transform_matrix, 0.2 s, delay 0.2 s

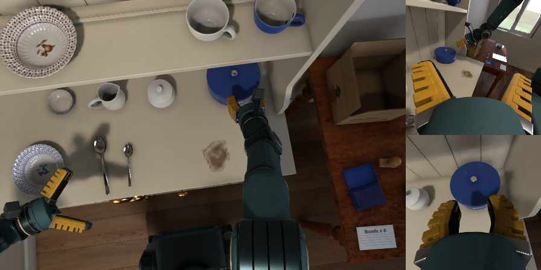R 627 -231 179, 77 1 -64, 2 -100 1, 44. L 421 183 312, 29 -95 -7, -95 -30 6, 87. Camera 388 -79 1028, 18 -3 -98, -14 -99 0
right matrix: 0.637 0.022 0.771 0.627 0.019 -1.000 0.012 -0.231 0.771 0.007 -0.637 0.179; gripper: 0.044
left matrix: 0.082 -0.952 0.294 0.421 -0.047 -0.298 -0.953 0.183 0.996 0.065 -0.069 0.312; gripper: 0.087

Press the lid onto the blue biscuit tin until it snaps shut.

right matrix: 0.639 0.021 0.769 0.600 0.018 -1.000 0.011 -0.232 0.769 0.007 -0.639 0.191; gripper: 0.043
left matrix: 0.082 -0.952 0.295 0.422 -0.047 -0.299 -0.953 0.182 0.995 0.064 -0.070 0.312
